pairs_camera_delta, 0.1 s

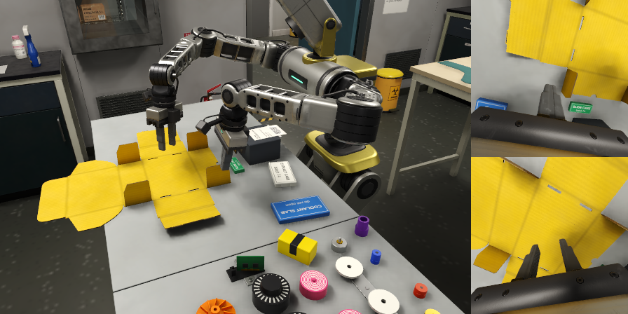R -207 -40 1117, -1 91 41, 50 -35 79, 37. L -28 21 979, -15 82 55, -34 -57 75, 0. Base. Camera 623, -2 -86 -51

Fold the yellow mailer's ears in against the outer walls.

R: position x=+8 y=+18 z=-3 rotation rx=-0.7 ry=+11.9 rz=+3.5 grip=+35 | L: position x=+17 y=-12 z=+21 rotation rx=+3.2 ry=+0.7 rz=-1.3 | base forward=+0 left=+0 turn_left=+0.0
